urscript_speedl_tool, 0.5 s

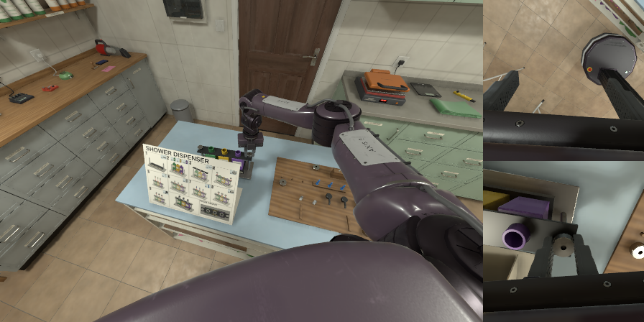R 41 604 515, 0 100 0, 100 0 7, 24. L -542 292 38, 0 100 0, 95 0 30, 110. Base. Head -17 52. Camera 749, 0 79 62, 100 0 0

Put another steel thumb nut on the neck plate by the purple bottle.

speedl(in_tool([0.002, 0.001, 0.000, 0.00, -0.01, 1.05]), a=5) # right
rq_move(172) # right
speedl(in_tool([0.001, 0.000, 0.000, 0.00, 0.00, 0.00]), a=5) # left
rq_move(0) # left
set_base([0.000, 0.000, 0.000])
set_head([0.00, 0.00])
